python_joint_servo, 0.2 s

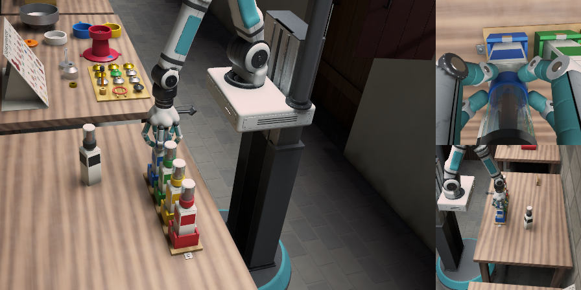R joints -15 16 142 1 22 -19, 372 84 175, 0 0 -100, 84 55 0, 45, tips 0 -32 145, 29 -9 144, 18 24 144, -18 25 144, -29 -12 144. Torso joints 771. Base. Camera 737 1358 1093, -34 -75 -56, -94 34 11
arm.servo_j([-0.256, 0.275, 2.480, 0.016, 0.388, -0.339])
arm.gripper.move(0.045)
arm.move_thumb(0.000, -0.032, 0.145)
arm.move_index(0.029, -0.009, 0.144)
arm.move_middle(0.018, 0.024, 0.144)
arm.move_ring(-0.018, 0.025, 0.144)
arm.move_little(-0.029, -0.012, 0.144)
torso.move(0.771)
base.move(0.000, 0.000, 0.000)

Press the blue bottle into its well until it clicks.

arm.servo_j([-0.257, 0.197, 2.485, 0.013, 0.460, -0.346])
arm.gripper.move(0.050)
arm.move_thumb(0.000, -0.035, 0.146)
arm.move_index(0.032, -0.010, 0.146)
arm.move_middle(0.020, 0.027, 0.145)
arm.move_ring(-0.020, 0.027, 0.145)
arm.move_little(-0.032, -0.012, 0.145)
